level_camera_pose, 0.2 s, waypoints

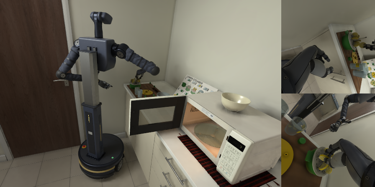R 14 559 1636, -15 93 35, -95 -4 -30, 2, tips 15 39 124, 24 56 125, 7 56 126, -10 43 56, -22 41 51. L -300 640 1564, 91 18 -37, -22 -53 -82, 10, tips 15 -30 124, 15 -64 125, 6 -44 74, -10 -40 66, -22 -39 59. Base. Camera 701, 3 41 91, 100 -6 0
R503640659485593535405496470002t500500500i500500500m500500500r500500500l500500500 L425660641591518463478447418010t500500500i500500500m500500500r500500500l500500500 B500500500

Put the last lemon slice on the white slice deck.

R499640661481592535409497459000t501512496i499494498m499493497l501499501 Lt500501501i500500499r500500499l500501500
